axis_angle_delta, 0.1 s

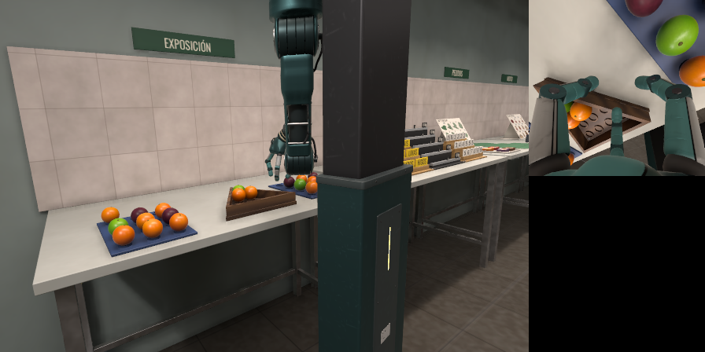R 402 -246 94, 13 4 -99, -98 -10 -14, 62, tips 0 -39 152, 34 20 152, -34 20 152. Base. Camera -437 603 323, 72 -66 -19, -68 -73 -4

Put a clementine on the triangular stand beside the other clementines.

position: -0.8 -5.2 -0.2; rotation: -0.24 0.43 0.87 5.7; gripper: 6.2; thumb: 0.0 0.0 0.0; index: -0.1 0.0 0.0; middle: 0.0 0.0 0.0
base: 0.0 0.0 0.0
